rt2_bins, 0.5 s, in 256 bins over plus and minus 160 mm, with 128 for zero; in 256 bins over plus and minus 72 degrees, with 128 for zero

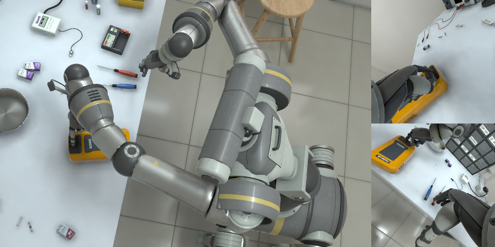R 547 -221 119, -28 0 -96, 96 0 -28, 81, tips 13 -10 103, 18 89 104, 3 90 105, -11 90 102, -24 88 86. L 766 -13 43, 0 2 -100, 26 -96 -2, 0, tips 28 -65 79, 25 -94 101, 5 -33 54, -8 -32 50, -19 -32 45. Camera 548 484 1587, -7 -36 -93, -98 -17 14

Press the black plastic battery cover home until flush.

0 128 128 128 128 128 128 0 128 128 128 128 128 128 128 128 128 128 128 128 128 128 128 123 128 156 128 128 128 255 128 128 128 128 129 128 128 128 128 128 128 128 128 128 128
